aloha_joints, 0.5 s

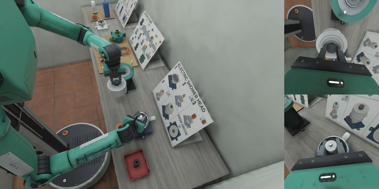R joints -2 11 -10 97 51 -51 128, 554 -123 90, 54 63 -56, 76 -65 1, 31. L joints 40 24 -61 113 -131 108 156, 456 63 223, 0 -1 -100, 100 -8 0, 33. Torso joints 844. Base. Camera 423 -547 915, 18 57 -81, 96 -26 3
[0.704, 0.411, -1.057, 1.974, -2.287, 1.891, 2.723, 0.30, -0.039, 0.189, -0.176, 1.695, 0.886, -0.898, 2.228, 0.28, 0.844, 0.000, 0.000, 0.000]

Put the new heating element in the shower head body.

[0.704, 0.411, -1.057, 1.975, -2.286, 1.891, 2.723, 0.00, -0.042, 0.191, -0.172, 1.714, 0.881, -0.911, 2.242, 0.46, 0.844, 0.000, 0.000, 0.000]
